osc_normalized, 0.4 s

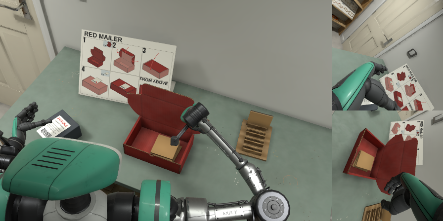R 419 -341 236, 12 -53 -84, 77 59 -25, 24, tips 15 27 124, 21 67 125, 4 67 125, -13 67 122, -28 68 109. L 467 240 222, 69 -72 -1, -72 -68 14, 96, tips 15 12 123, 21 -106 124, 4 -106 125, -13 -107 122, -28 -104 102. Base. Camera -342 -224 1280, 63 0 -78, 4 -100 3

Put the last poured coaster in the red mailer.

[0.201, -0.471, -0.071, 0.044, -0.088, -0.300, 0.50, 0.000, 0.000, 0.000, 0.000, 0.000, 0.000, 0.000, 0.000, 0.000, 0.000, 0.000, 0.000, 0.000, 0.000, 0.000, 0.000, 0.000, 0.000, 0.000, 0.000, 0.000, -1.00, 0.000, 0.000, 0.000, 0.000, 0.000, 0.000, 0.000, 0.000, 0.000, 0.000, 0.000, 0.000, 0.000, 0.000, 0.000, 0.000, 0.000, 0.000]
